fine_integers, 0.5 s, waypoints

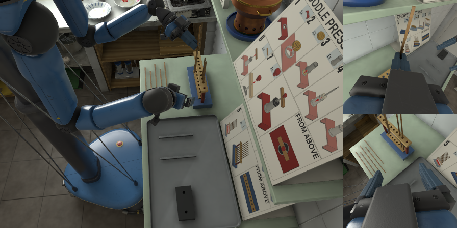R 424 -171 237, 46 54 -70, 77 -64 1, 94. L 535 18 294, 54 -75 -38, -81 -58 0, 4. Base. Camera 278 -732 978, 11 55 -83, 97 -23 -2
42428,-17107,23687,-23867,-11204,-9998,9383,53474,1821,29435,20075,-10300,13517,373,0,0,0

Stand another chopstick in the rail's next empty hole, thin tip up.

42484,-17113,23661,-23868,-11201,-9992,9383,56161,875,28859,19887,-9976,13908,0,3,-9,-2
